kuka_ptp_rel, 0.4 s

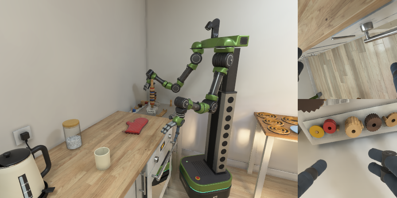R joints 26 26 98 -46 -105 -88, 556 -556 1082, 30 -25 -92, 64 77 0, 61, tips 0 -40 145, 12 39 147, -12 39 146. L joints 26 14 99 0 -110 0, 583 464 982, 61 29 -74, -66 -32 -68, 126, tips 0 75 145, 12 -74 147, -12 -74 147. Torso joints 713. Base. Camera 894 1369 1513, -18 -94 -28, -98 19 -1

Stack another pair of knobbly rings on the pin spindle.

R: PTP_REL {A1 -1.72, A2 5.79, A3 -20.28, A4 -0.27, A5 -2.51, A6 22.71}
R: GRIP(61.9)
